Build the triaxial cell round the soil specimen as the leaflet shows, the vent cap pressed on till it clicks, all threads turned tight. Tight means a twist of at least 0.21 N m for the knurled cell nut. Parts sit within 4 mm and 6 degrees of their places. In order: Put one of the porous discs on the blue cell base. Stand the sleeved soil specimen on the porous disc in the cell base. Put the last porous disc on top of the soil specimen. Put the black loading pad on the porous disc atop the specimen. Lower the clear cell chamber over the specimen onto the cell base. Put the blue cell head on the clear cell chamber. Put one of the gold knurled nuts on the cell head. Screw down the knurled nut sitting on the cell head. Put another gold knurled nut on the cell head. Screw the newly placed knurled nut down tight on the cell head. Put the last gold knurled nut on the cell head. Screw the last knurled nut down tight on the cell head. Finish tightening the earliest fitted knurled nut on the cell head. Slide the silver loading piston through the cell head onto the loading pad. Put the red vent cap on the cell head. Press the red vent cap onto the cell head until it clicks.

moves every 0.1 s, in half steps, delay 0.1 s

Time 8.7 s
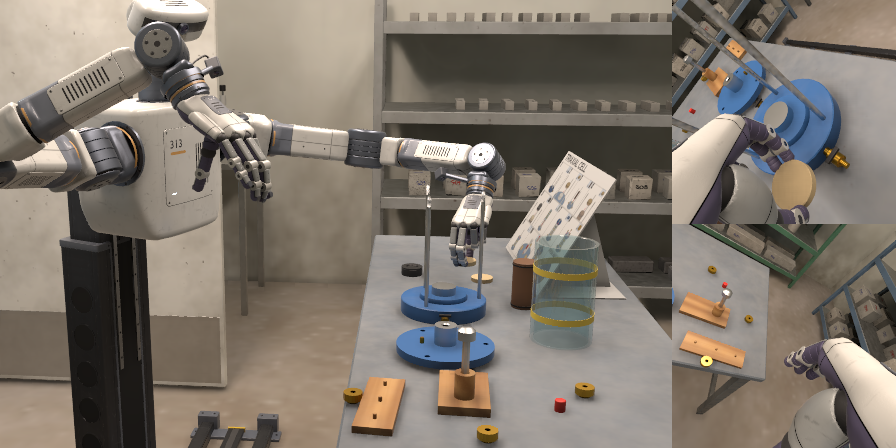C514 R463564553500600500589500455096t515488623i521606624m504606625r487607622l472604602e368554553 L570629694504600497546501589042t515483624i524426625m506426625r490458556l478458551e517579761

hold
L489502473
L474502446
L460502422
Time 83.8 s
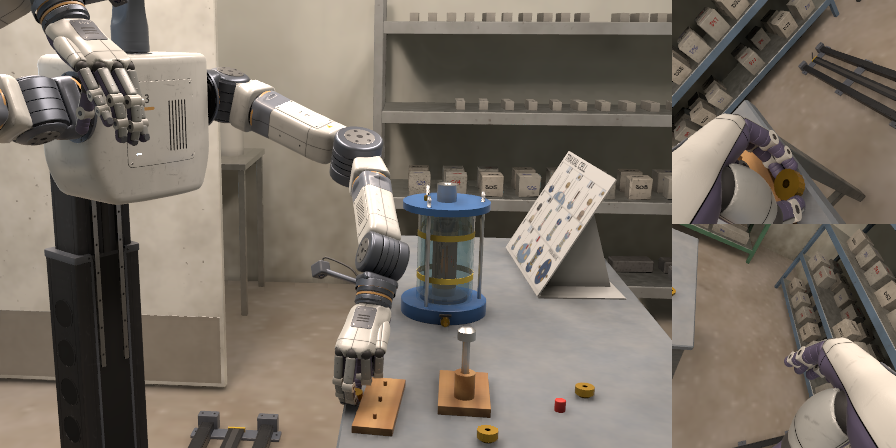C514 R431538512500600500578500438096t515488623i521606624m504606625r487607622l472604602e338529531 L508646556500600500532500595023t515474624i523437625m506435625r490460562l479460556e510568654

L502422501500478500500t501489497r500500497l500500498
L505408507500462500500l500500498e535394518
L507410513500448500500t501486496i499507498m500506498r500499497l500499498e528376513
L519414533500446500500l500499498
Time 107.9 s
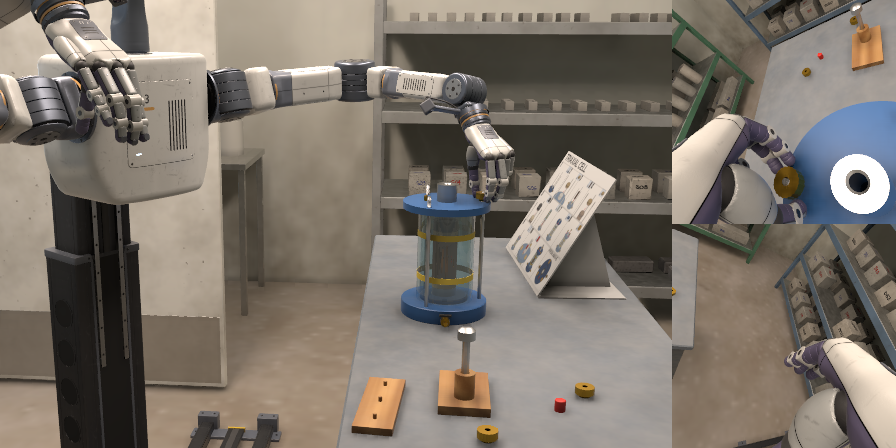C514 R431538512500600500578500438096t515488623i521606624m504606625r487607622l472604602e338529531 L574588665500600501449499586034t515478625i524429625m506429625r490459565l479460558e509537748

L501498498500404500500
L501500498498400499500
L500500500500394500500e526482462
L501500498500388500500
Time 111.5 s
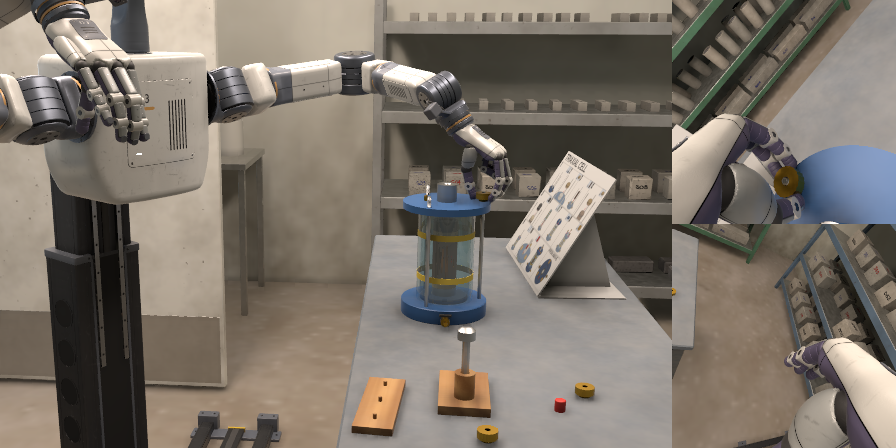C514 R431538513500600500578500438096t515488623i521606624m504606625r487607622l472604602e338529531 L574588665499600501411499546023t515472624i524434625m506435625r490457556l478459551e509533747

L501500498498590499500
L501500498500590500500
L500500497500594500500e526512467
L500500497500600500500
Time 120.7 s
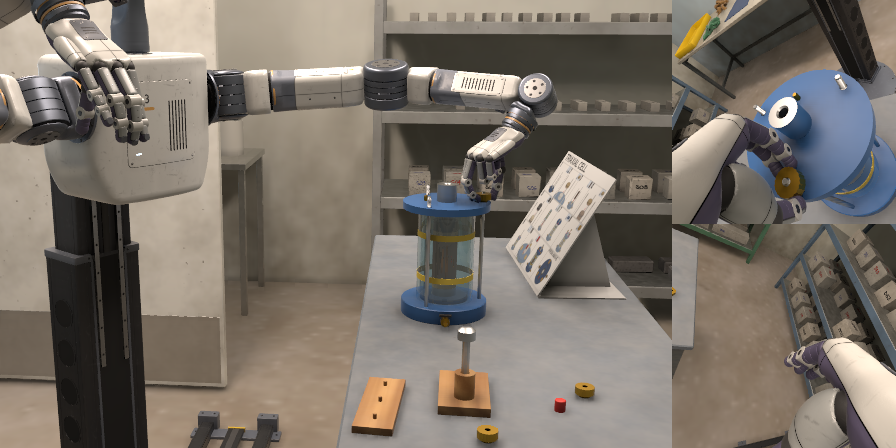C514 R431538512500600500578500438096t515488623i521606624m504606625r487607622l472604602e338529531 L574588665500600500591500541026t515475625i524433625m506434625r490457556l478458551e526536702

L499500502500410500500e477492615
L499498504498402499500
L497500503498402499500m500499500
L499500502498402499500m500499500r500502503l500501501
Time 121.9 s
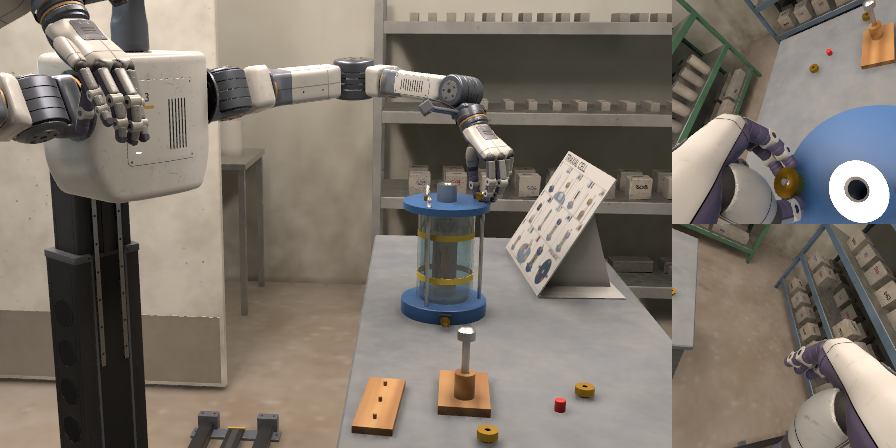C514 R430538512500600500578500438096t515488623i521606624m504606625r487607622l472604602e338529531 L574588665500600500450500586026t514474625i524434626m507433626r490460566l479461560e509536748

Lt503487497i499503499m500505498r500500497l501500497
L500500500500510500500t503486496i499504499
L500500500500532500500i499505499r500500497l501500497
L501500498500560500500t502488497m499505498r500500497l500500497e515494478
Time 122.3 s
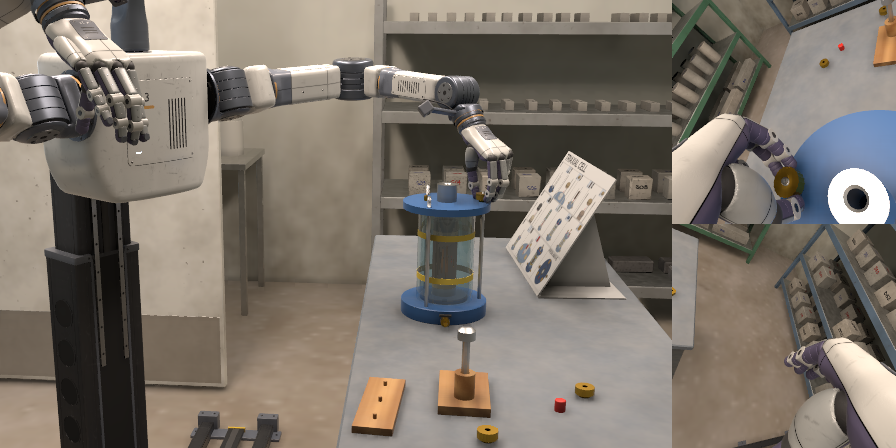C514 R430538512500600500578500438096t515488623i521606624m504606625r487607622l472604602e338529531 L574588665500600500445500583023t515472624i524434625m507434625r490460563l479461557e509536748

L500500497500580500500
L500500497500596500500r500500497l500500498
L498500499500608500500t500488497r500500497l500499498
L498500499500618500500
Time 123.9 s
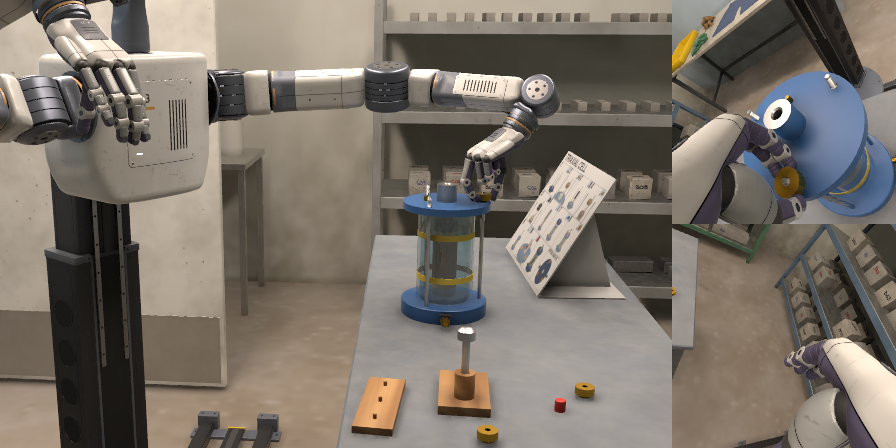C514 R431538512500600500578500438096t515488623i521606624m504606625r487607622l472604602e338529531 L574588665499600499596501527023t516473624i523435625m506435625r490457556l478458551e526537699

Lt498490497i500504499m501503499
Lt499496499i500501500m500501500
L499498502t500501500i500499500m500499500
Lt500503500i500497500m499497500
Lt500504500i500495500m500495500
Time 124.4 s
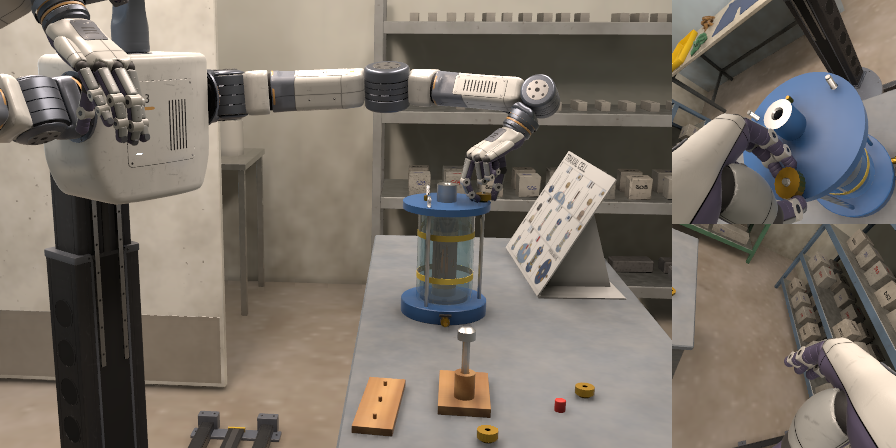C514 R431538512500600500578500438096t515488623i521606624m504606625r487607622l472604602e338529531 L574588665499600500596501527025t516474625i523434625m506435625r490457556l478458551e526537699

Lt499506500i500493500m500492500r500500503l500501501
Lr500501504l500502505
Lt499502500r500502507l500501504
Lm501499500l500500505
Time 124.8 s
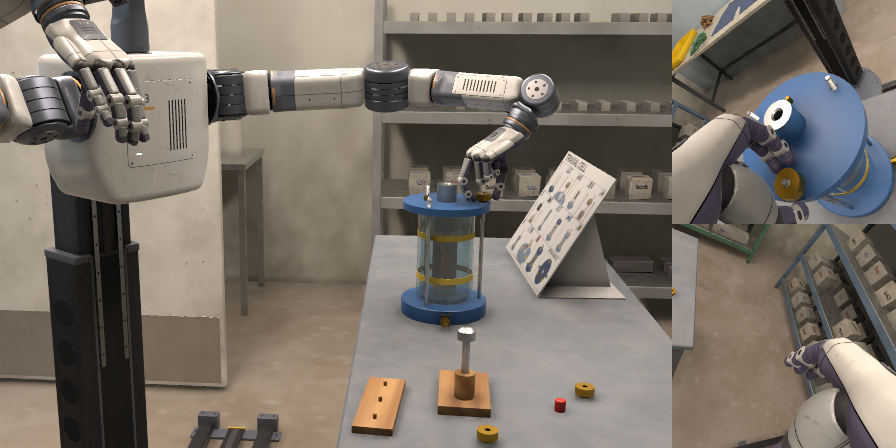C514 R431538512500600500578500438096t515488623i521606624m504606625r487607622l472604602e338529531 L574588665500600500596500527039t516481625i523427625m506427625r490458559l478460554e526537699

Lr500500503l501501504
Lr500500502l501501504
Lr500500502
L500498500
L500494500r500501501
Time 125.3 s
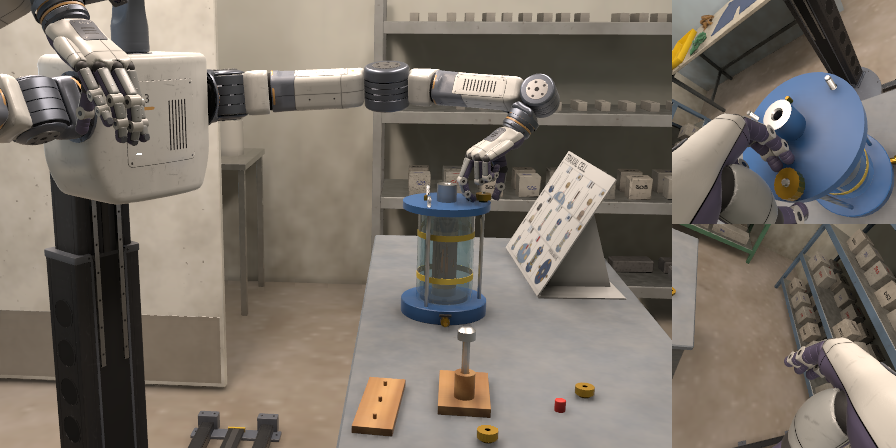C514 R431538512500600500578500438096t515488623i521606624m504606625r487607622l472604602e338529531 L574588665500600500596500527039t515480625i523427625m507426625r490459565l479461559e526537699

L500488500r500501501
L500466500500498500500e500478497
L500446500500494500500e494454498
L501440498500480500500
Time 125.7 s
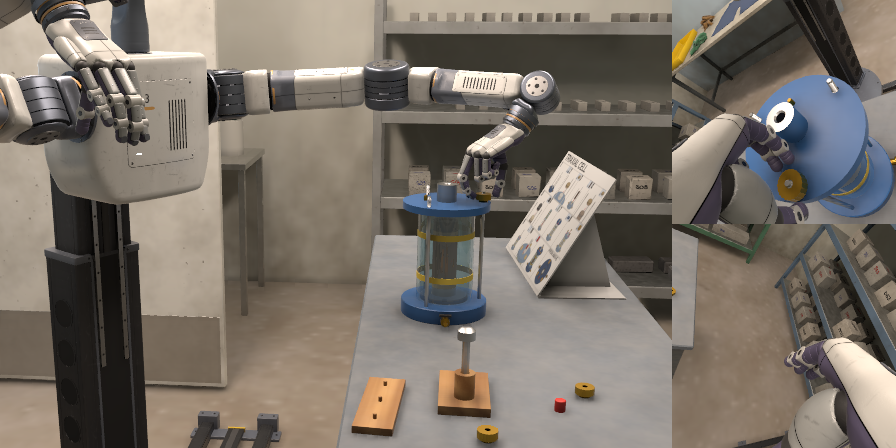C514 R431538512500600500578500438096t515488623i521606624m504606625r487607622l472604602e338529531 L574586665500600500596500527039t515480625i523427625m507426625r490460566l479461559e526536699

L500450500500468500500
L500462500500458500500
L500464503500456500500
L502466501500456500500
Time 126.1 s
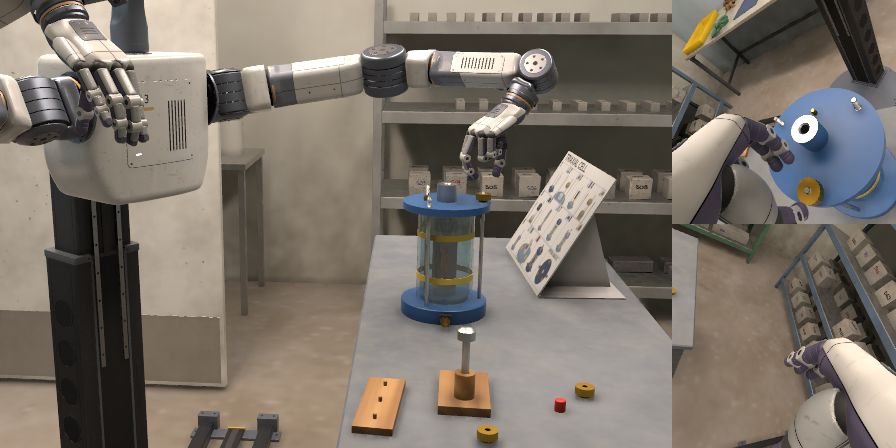C514 R430538512500600500578500438096t515488623i521606624m504606625r487607622l472604602e338529531 L574576665500600500592500540039t515480625i523427625m507426625r490460566l479461559e525529703

L499464502500458500500
L498468499498464499500
L498476499498474499500e491484534
L500488500500484500500
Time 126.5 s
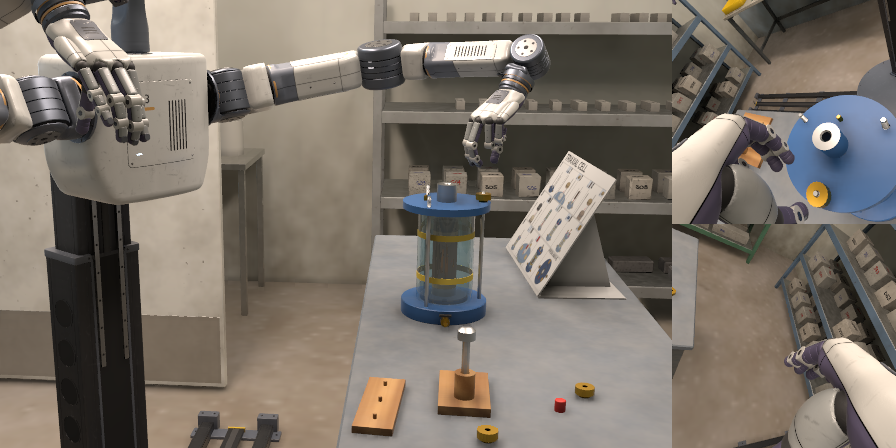C514 R431538512500600500578500438096t515488623i521606624m504606625r487607622l472604602e338529531 L574569665500600501575500566039t515480625i523427625m507426625r490460566l479461559e523526713

hold
hold
hold
hold
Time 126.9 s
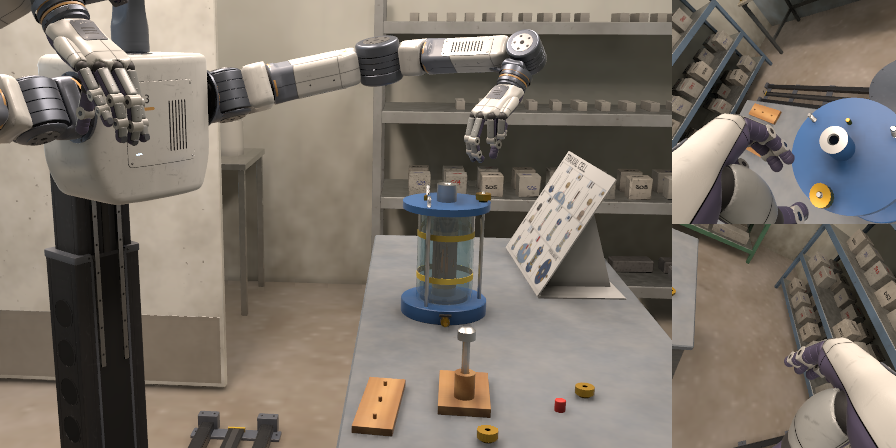C514 R431538512500600500578500438096t515488623i521606624m504606625r487607622l472604602e338529531 L574568665500600501570500571039t515480625i523427625m507426625r490460566l479461559e523524715

hold
hold
L502500501
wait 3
B500500502
B501500507
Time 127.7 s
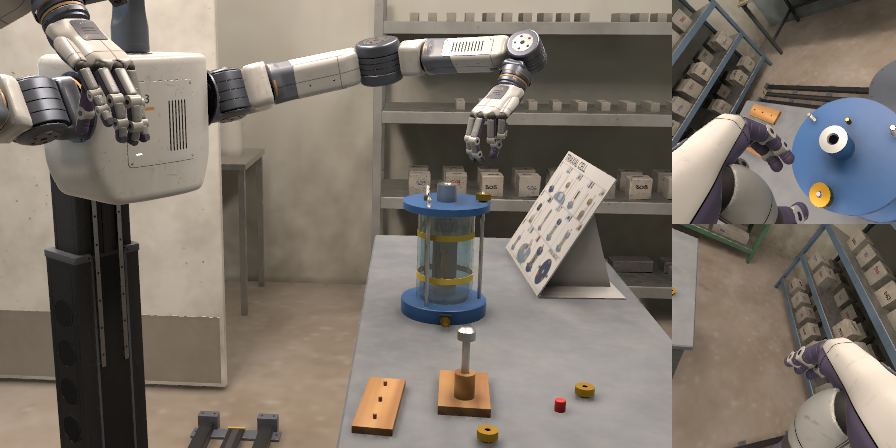C514 R431538512500600500578500438096t515488623i521606624m504606625r487607622l472604602e338529531 L574568665500600501570500571039t515480625i523427625m507426625r490460566l479461559e523525715

B501499515
B501498525
B501498534
B502497542
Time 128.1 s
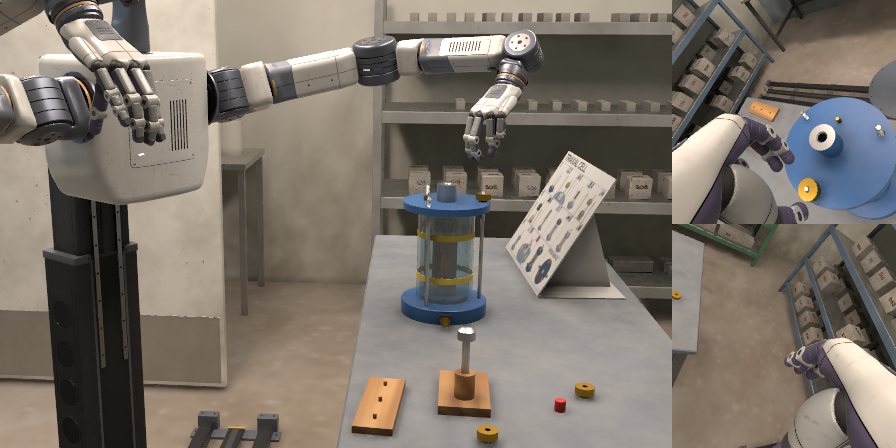C514 R437538513500600500581500441096t515488623i521606624m504606625r487607622l472604602e344529529 L574568672500600501567500574039t515480625i523427625m507426625r490460566l479461559e521525719

B502496550
B503496557
B503495564
B502494570
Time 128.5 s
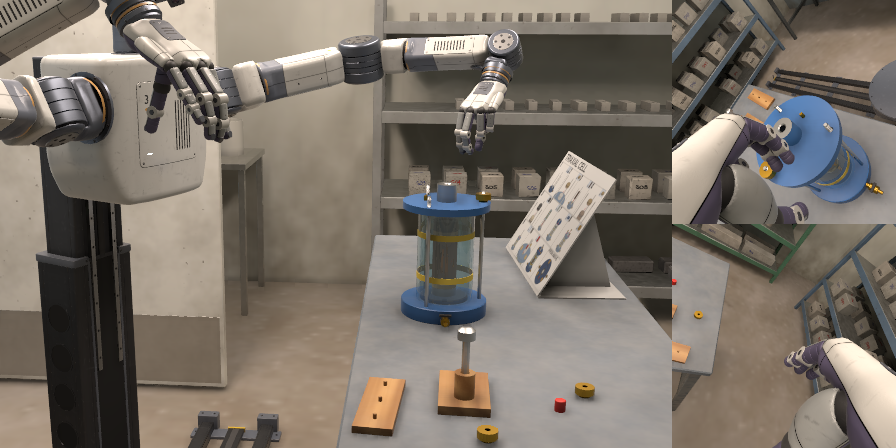C514 R457538519500600500588500453096t515488623i521606624m504606625r487607622l472604602e363529522 L571568695500600501556500583039t515480625i523427625m507426625r490460566l479461559e512525735

B502494576
B502494579
B502493582
B502492585
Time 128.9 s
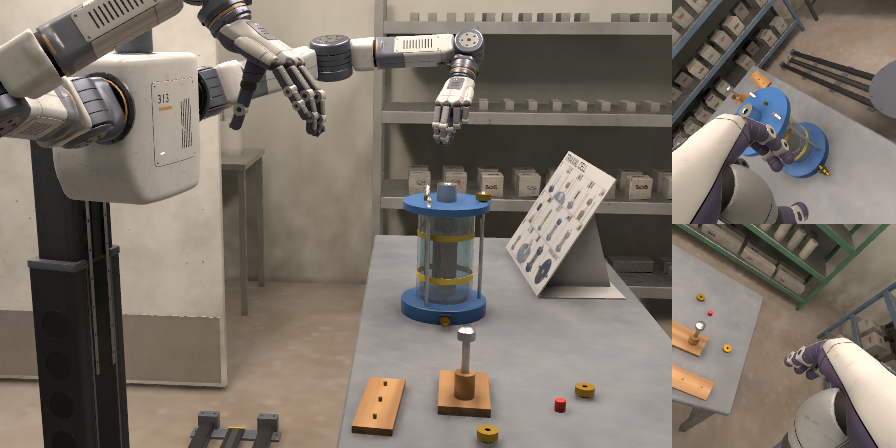C514 R485538533500600500596500472096t515488623i521606624m504606625r487607622l472604602e393529516 L560568729500600500538500593039t515480625i523427625m507426625r490460566l479461559e493525756

B501492586
B500492586
B500492587
B500492585
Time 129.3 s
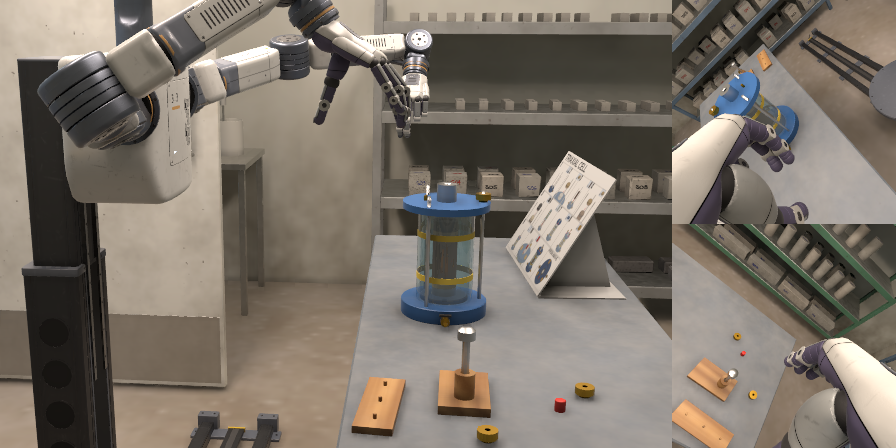C514 R513538557500600500600500497096t515488623i521606624m504606625r487607622l472604602e427529517 L537568765500600500514500599039t515480625i523427625m507426625r490460566l479461559e466525774

B500492583
B499493579
L501500498500500500500 B498494575
L497498500 B498494569
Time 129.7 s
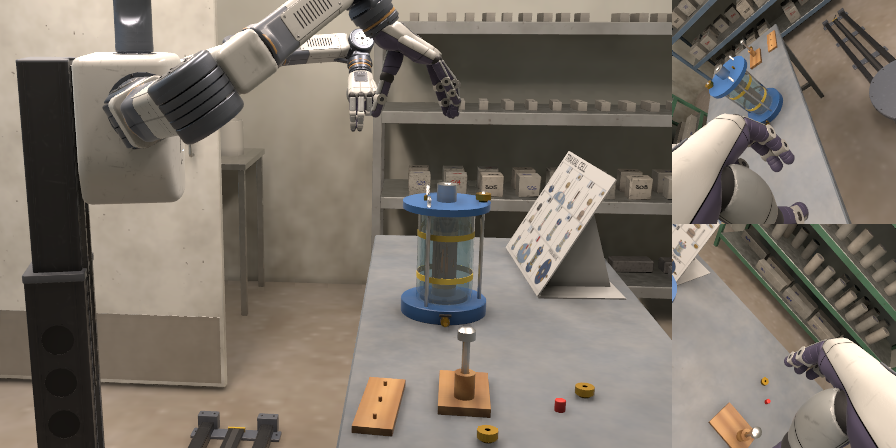C514 R533538585500600500598500520096t515488623i521606624m504606625r487607622l472604602e459529526 L507568793500600500490500600039t515480625i523427625m507426625r490460566l479461559e436525785

L497498500 B498494562
B498495555
B499497549
B499497541
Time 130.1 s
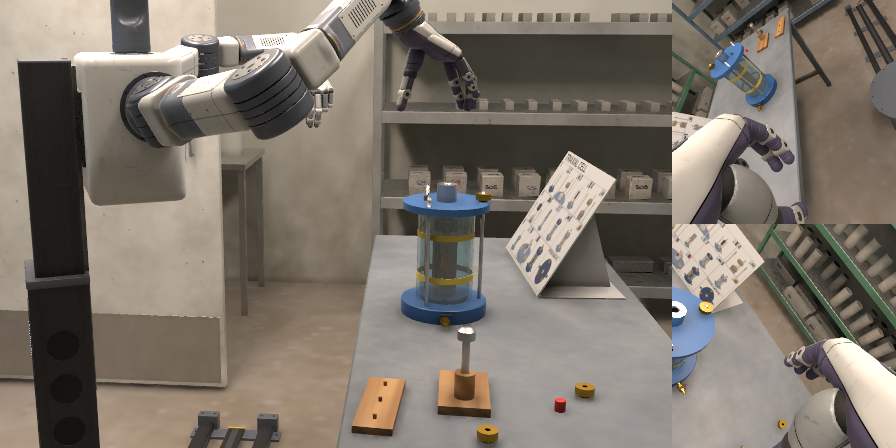C514 R542538610500600500593500538096t515488623i521606624m504606625r487607622l472604602e481529538 L479568809500600500472500596039t515480625i523427625m507426625r490460566l479461559e410525789

B499498533
B499498523
B499499514
hold
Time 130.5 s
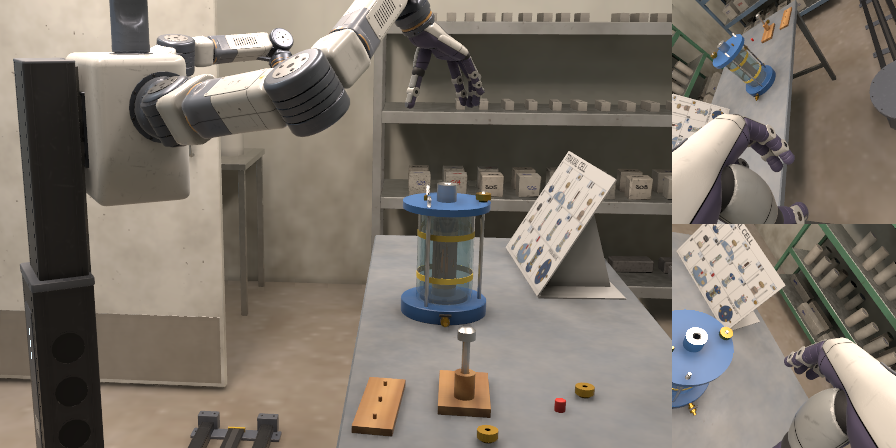C514 R546538624500600500588500547096t515488623i521606624m504606625r487607622l472604602e492529547 L462568817500600500462500593039t515480625i523427625m507426625r490460566l479461559e396525789

hold
hold
hold
hold
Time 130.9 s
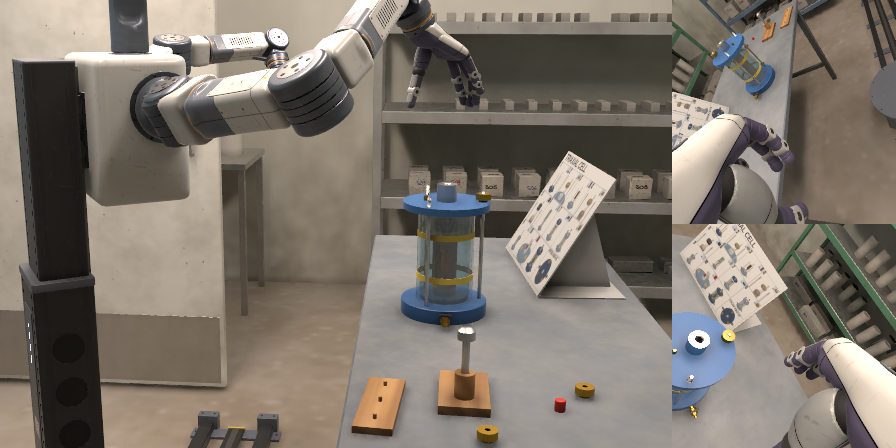C514 R546538625500600500588500548096t515488623i521606624m504606625r487607622l472604602e492529547 L461567817500600500462500592039t515480625i523427625m507426625r490460566l479461559e395525789

hold
hold
hold
hold
R500500503502500501500
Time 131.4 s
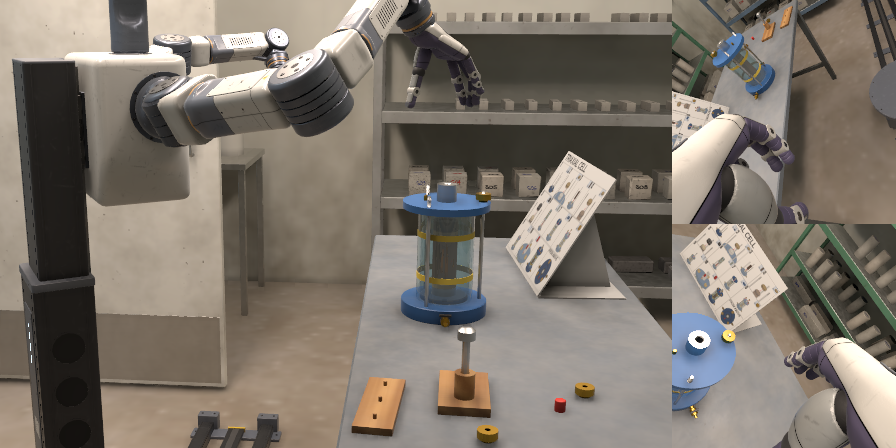C514 R546538625500600500588500548096t515488623i521606624m504606625r487607622l472604602e492529547 L461567817500600500462500592039t515480625i523427625m507426625r490460566l479461559e395525789

R501500506506502502500
R503502513512502504500
R505502519519504508500
R507502526527506511500
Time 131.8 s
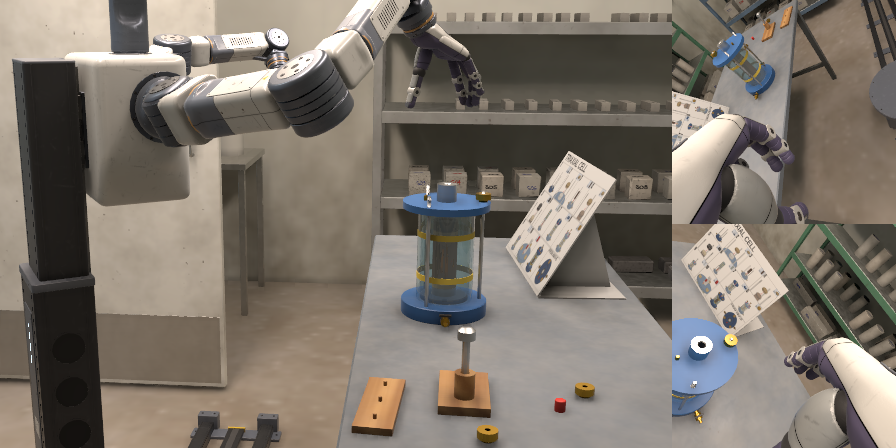C514 R546538627498600505588499547096t515488623i521606624m504606625r487607622l472604602e492529547 L461568817500600500462500592039t515480625i523427625m507426625r490460566l479461559e395525789

R509502530534510515500
R511500534539512519500e493504492
R516494538546516522500e492504491
R519488541554518525500e492506491
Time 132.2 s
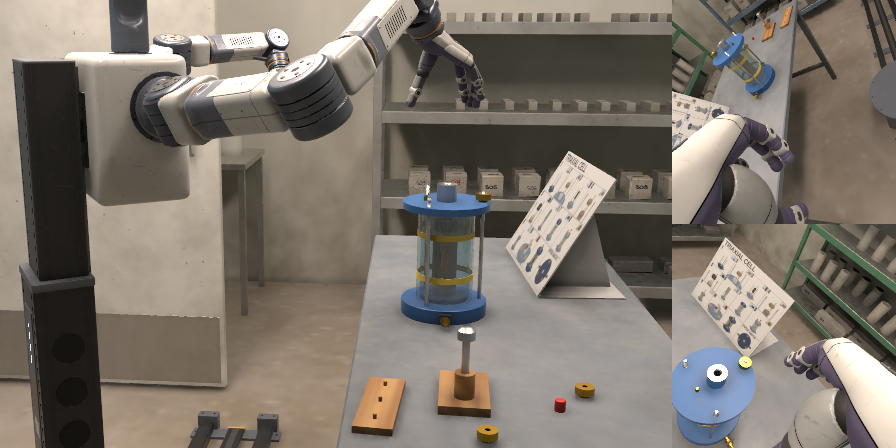C514 R547538634489596527591499541096t515488623i521606624m504606625r487607622l472604602e492531547 L461567817500600500462500592039t515480625i523427625m507426625r490460566l479461559e395524789

R524480540560522530500e493510492
R532474536566526535500e492510491
R543464529572530538500e490510490
R555456518577536541500e490510490
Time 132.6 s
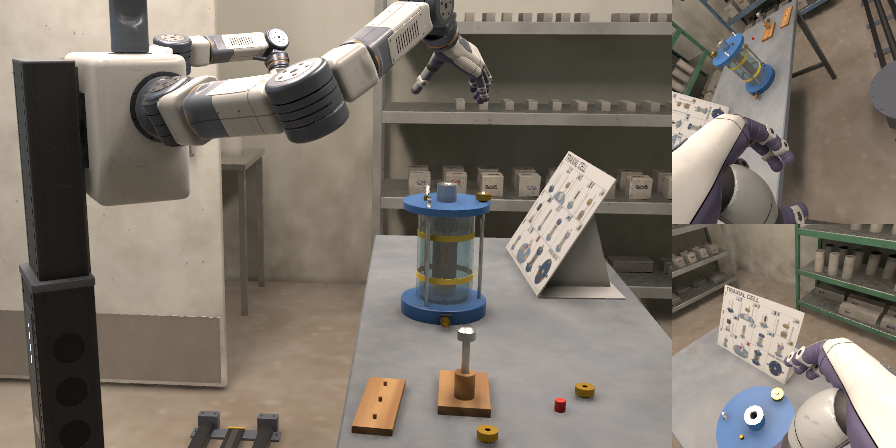C514 R552533642478574564596504527096t515488623i521606624m504606625r487607622l472604602e491532546 L461568817500600500462500592039t515480625i523427625m507426625r490460566l479461559e395524789

R567448503583540546500e490512490
R579444484588544550500e490514490
R597444460594548552500e490516490
R611446432598552553500e488510490
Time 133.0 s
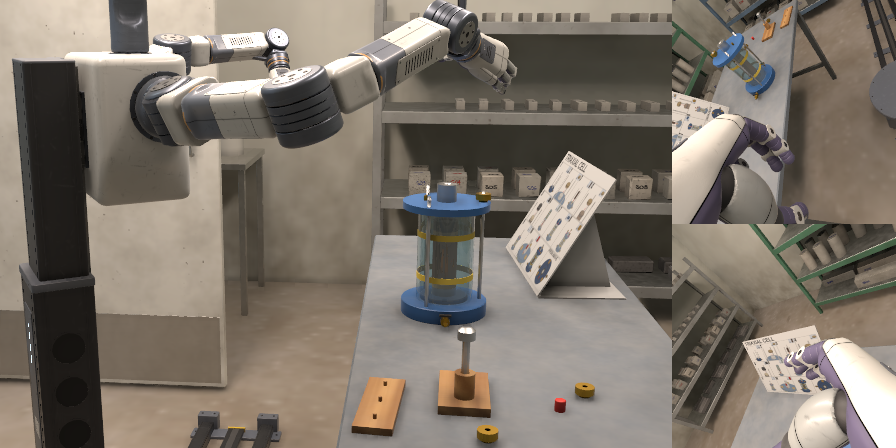C514 R565521644485523596597524509096t515488623i521606624m504606625r487607622l472604602e490534544 L461568817500600500462500592039t515480625i523427625m507426625r490460566l479461559e395524789

R623454401603556554500
R628466369605560554500
R630486335608562551500
R623506306613566547500
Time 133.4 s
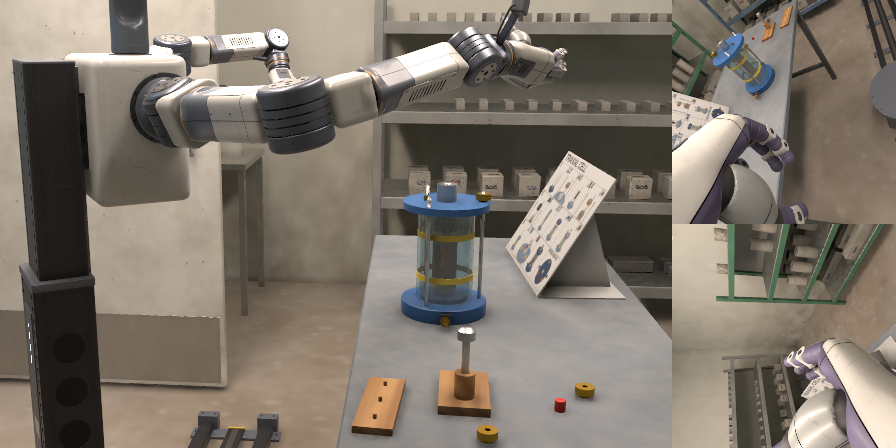C514 R590511624524459588584554502096t515488623i521606624m504606625r487607622l472604602e487536542 L461568817500600500462500592039t515480625i523427625m507426625r490460566l479461559e395525789

R604518297622564547500
R571514329633552545500
R546512373644536544500e503492505
R533514411646526538500e513482513
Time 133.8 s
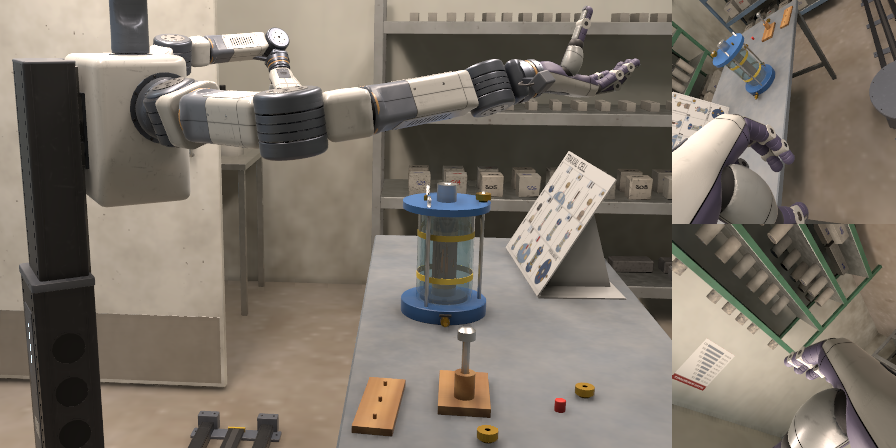C514 R609511586565427520569568525096t515488623i521606624m504606625r487607622l472604602e486539540 L461567816500600500462500592039t515480625i523427625m507426625r490460566l479461559e395525789

R530524421646526533500
R530540421641528529500
R523554426638530526500e522486520
R516564436635534521500e518482519
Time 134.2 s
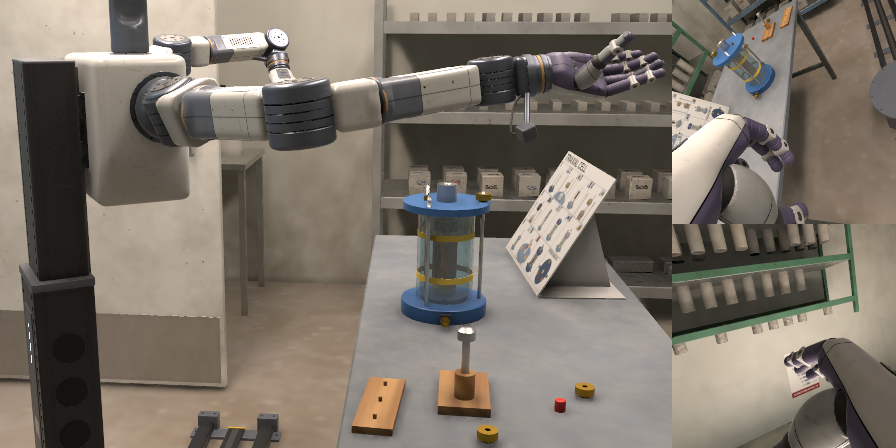C514 R615518567575458449566537566096t515488623i521606624m504606625r487607622l472604602e489536543 L461568817500600500462500592039t515480625i523427625m507426625r490460566l479461559e395525789

R504568450629538519500e519478521
R497568462621540515500e518482519
R493566474615542513500e518486519
R488566483609546511500e519486521
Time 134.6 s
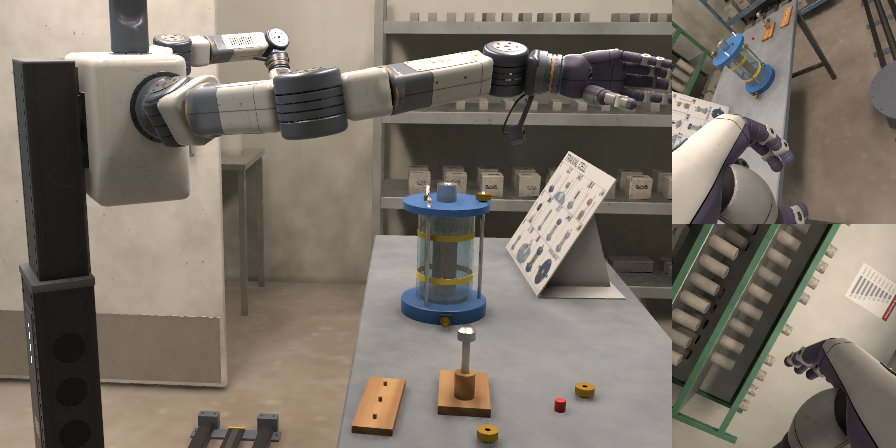C514 R616532558562515423578495562096t515488623i521606624m504606625r487607622l472604602e492533547 L461567817500600500462500592039t515480625i523427625m507426625r490460566l479461559e395525789

R485562490601548509500e518488519
R481554498593548508500e516486518
R479550504585550509500e515484520
R477544510578550511500e517486521
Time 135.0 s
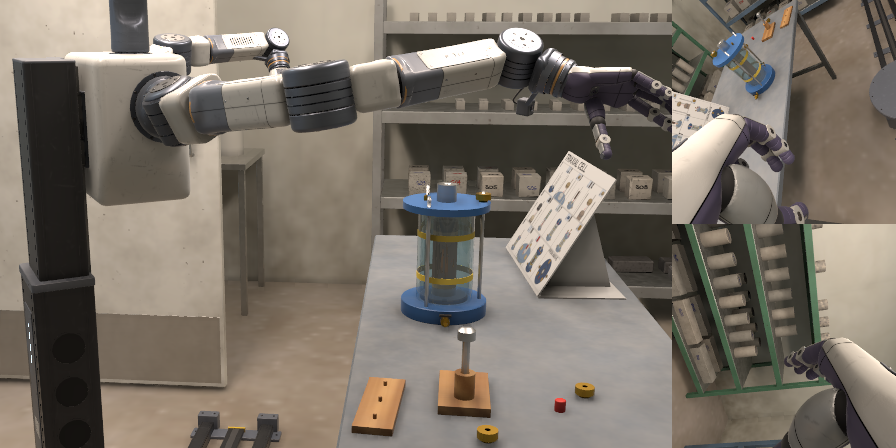C514 R611547556534572440594469517096t515488623i521606624m504606625r487607622l472604602e495530550 L461568817500600500462500592039t515480625i523427625m507426625r490460566l479461559e395524789

R476542511571552511500e517484521
R476536511564550513500e511486519
R477532510554546513500e513488518
R477524512547540512500e509486515
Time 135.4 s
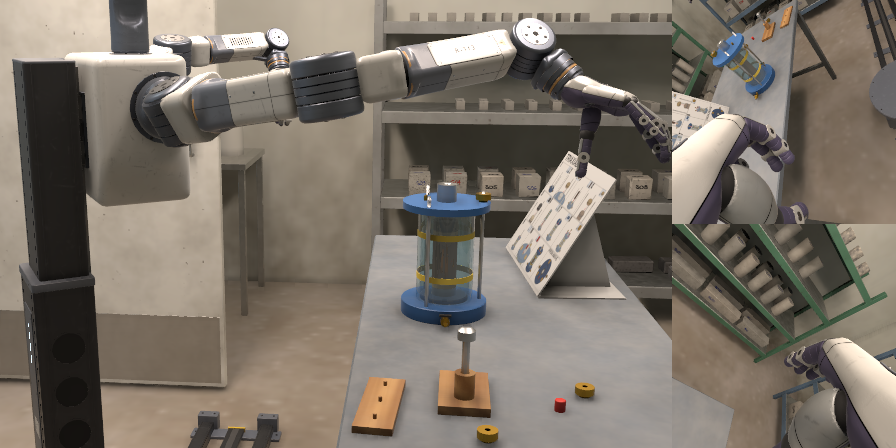C514 R606556559513595471594479473096t515488623i521606624m504606625r487607622l472604602e498528554 L461568817500600500462500592039t515480625i523427625m507426625r490460566l479461559e395525789

R480520512540536511500
R483514512531530509500
R488510511524524509500
R491508508516516505500
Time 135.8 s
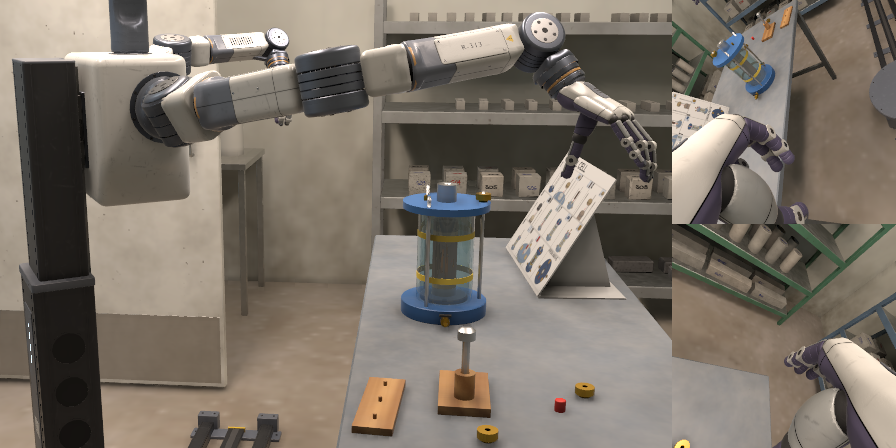C514 R602559562503600494586494449096t515488623i521606624m504606625r487607622l472604602e500526556 L461567817500600500462500592039t515480625i523427625m507426625r490460566l479461559e395525789

R493504505510510503500
hold
R499500502502502501500
hold
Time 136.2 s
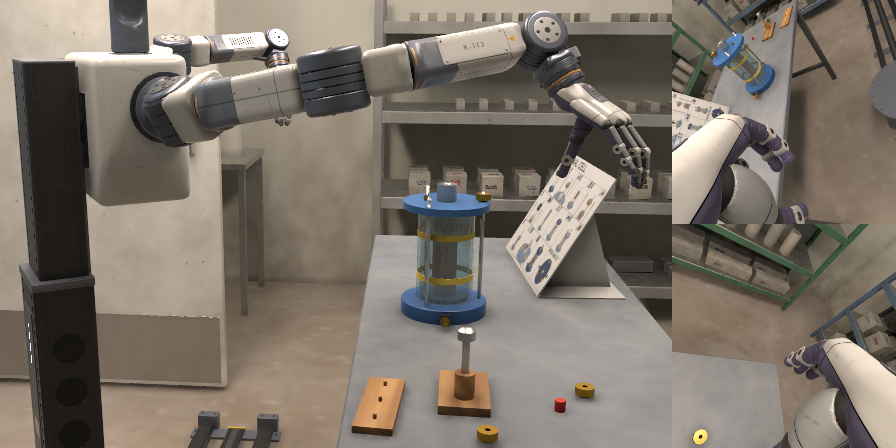C514 R601560563500600500583500443096t515488623i521606624m504606625r487607622l472604602e500526557 L461568817500600500462500592039t515480625i523427625m507426625r490460566l479461559e395525789

hold
hold
hold
Ri501500500r500495501
Rm501500500r500472499l501485506
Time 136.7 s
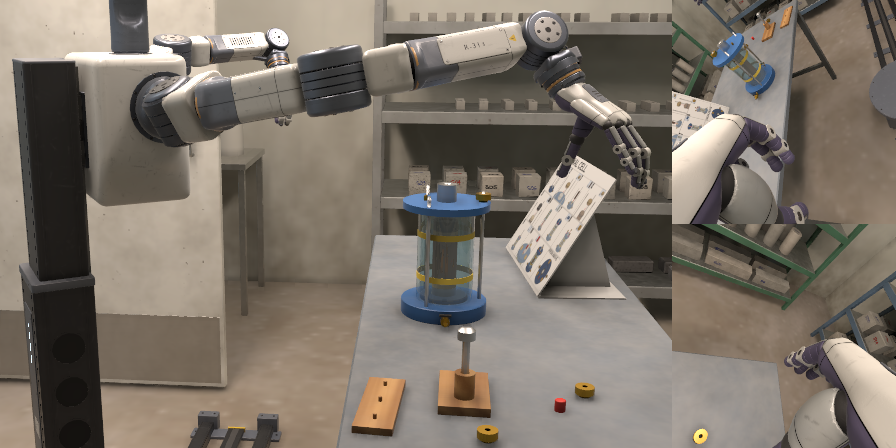C514 R601560563500600500582500443096t515488623i521606624m504606625r487607622l472604602e500526557 L461568817500600500462500592039t515480625i523427625m507426625r490460566l479461559e395525789

Ri502500500m502500500r501440477l505454502
Rr502441452l507437478
Rr505466447l506453454
Rr502492467l504481457
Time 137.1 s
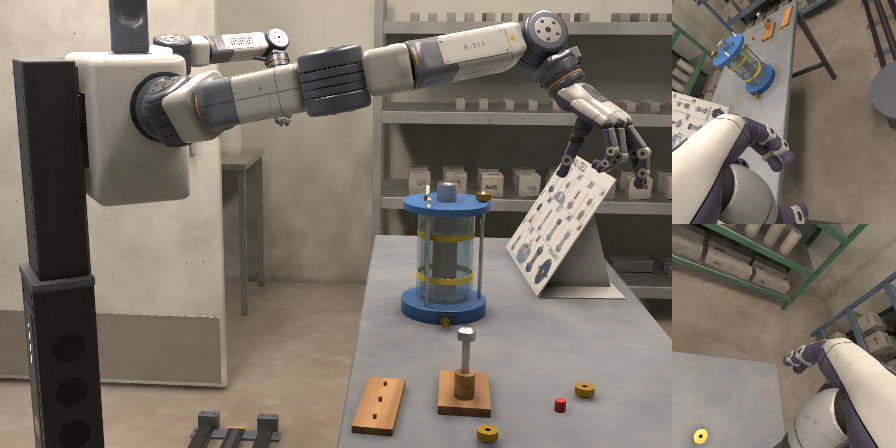C514 R601560564500600500582500443096t515488623i523605624m506606625r488548600l475558604e500526557 L461568817500600500462500592039t515480625i523427625m507426625r490460566l479461559e395525789

hold
Rr500500497l501500496
R500510500t500509501i501487501m500491500l501500498
R500536500t500512501i501485501m500488500
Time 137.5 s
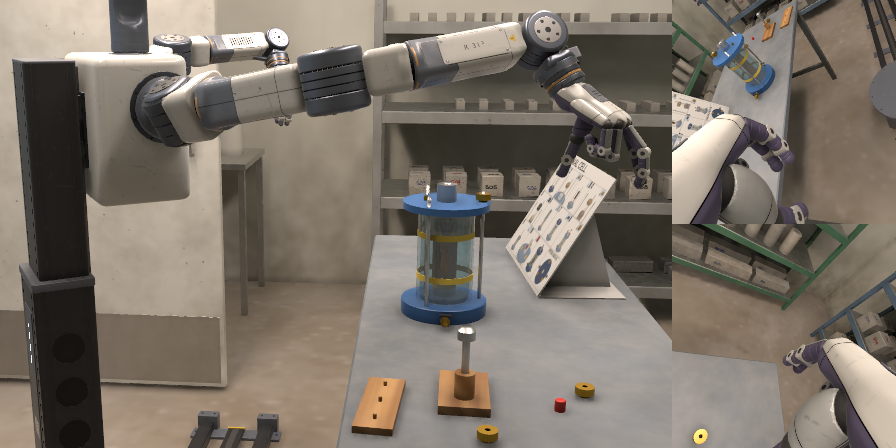C514 R601560564500600500582500443096t515488623i523606624m506606625r490540567l479539561e500526557 L461568817500600500462500592039t515480625i523427625m507426625r490460566l479461559e395525789

R501568498t500513501i500487500m500488500l500501498
R500598497t500512500i500489500m500488500
R500614497t500513500i500488500m500488500e494526488
R500622500t500512500i500488500m500488500
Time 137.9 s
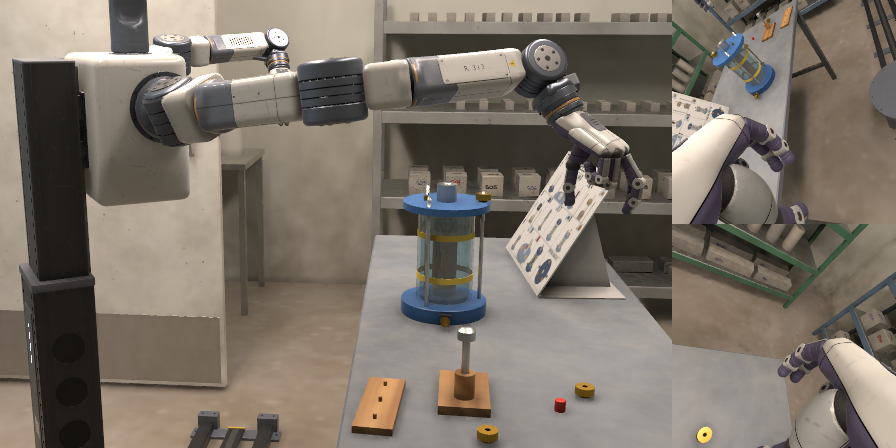C514 R601573563500600500582500443069t515504624i524586625m506590625r490540566l479539560e500529556 L461568817500600500462500592039t515480625i523427625m507426625r490460566l479461559e395525789

R500620500t500511500i500495500m500488500
R500620500t500504500i500496500m500495500
R500620500t500503500m500495500
R500620500t500499500i500499500m500499500
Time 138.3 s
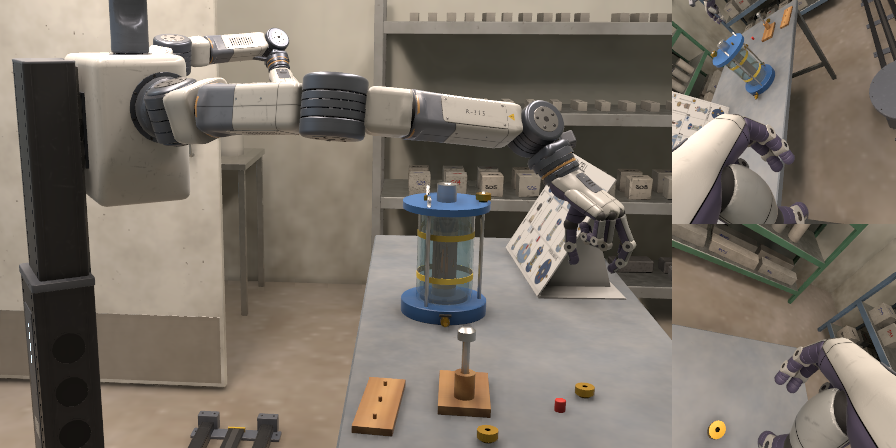C514 R601596563500600500582500443047t515515624i524577625m506578625r490540566l479539560e500535555 L461568817500600500462500592039t515480625i523427625m507426625r490460566l479461559e395525789

R500620500t500509499i499495499m500494499r500500499l500500499
R500618500t500502500i500498500m500499500r500501500l500500499e518532525
R500610500t500510499i500495500m500495499r500501498l500500498e522534530
R500592500t500498500i500502500m501502500r500500501l500500501e514530527
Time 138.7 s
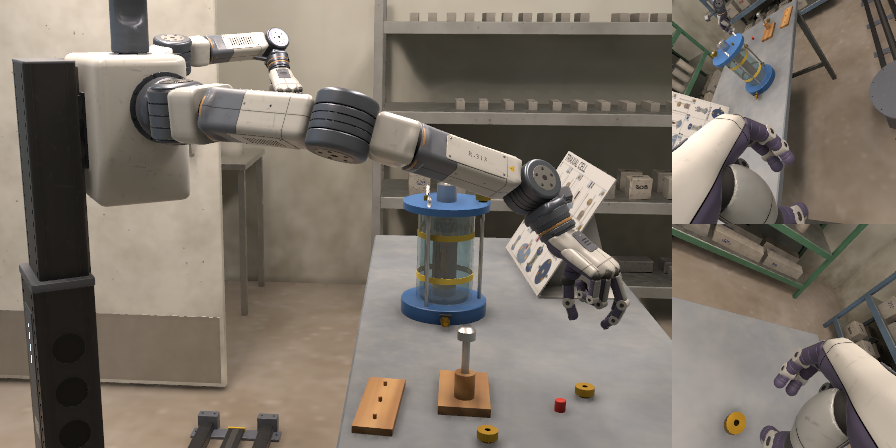C514 R601619563500600500583500443039t515520624i523574625m506574625r490540566l479539559e503542559 L461567817500600500462500592039t515480625i523427625m507426625r490460566l479461559e395525789

R500566500i500502500l500500501e511524522
R499534502e507516511
Re502502504
hold
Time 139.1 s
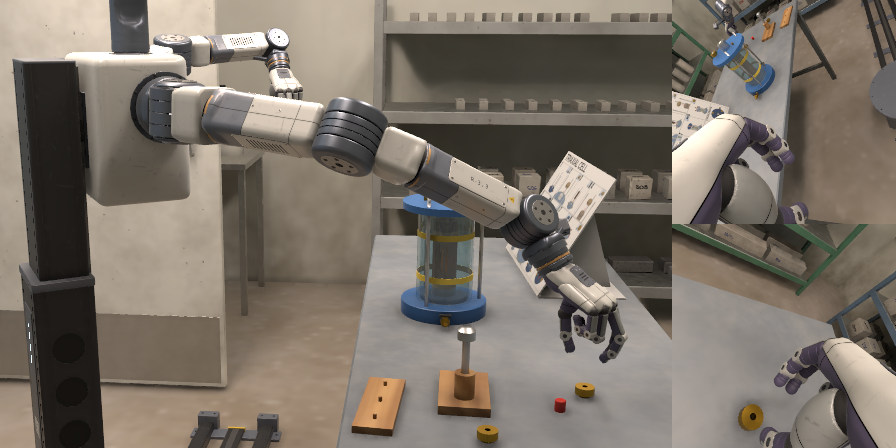C514 R601630563500600500582500443042t515519624i524575625m507576625r490540566l478539560e506547563 L461568817500600500462500592039t515480625i523427625m507426625r490460566l479461559e395525789

R500498500
R502502501
R502520501
R502542501
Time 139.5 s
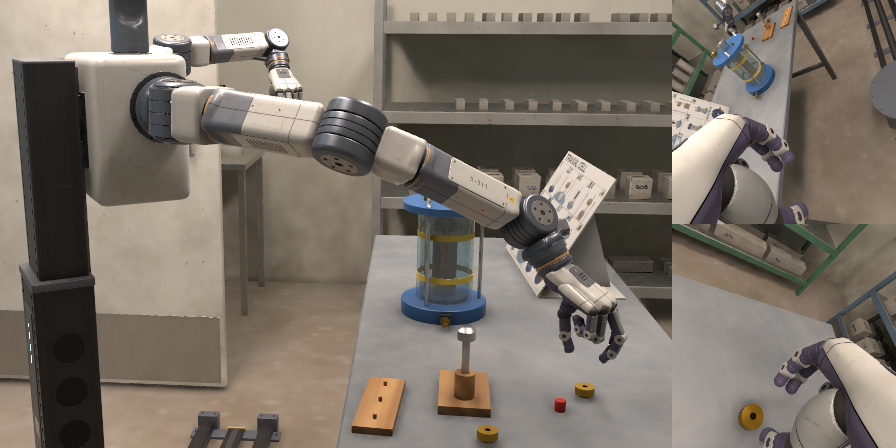C514 R601630563500600500582500443042t515518624i524575625m507576625r490540566l478539560e506547563 L461568817500600500462500592039t515480625i523427625m507426625r490460566l479461559e395525789

R500558500
R500560500t500503500i500497500m500497500
R500556500t500505500i500495500m500496500
R500550500m500496500
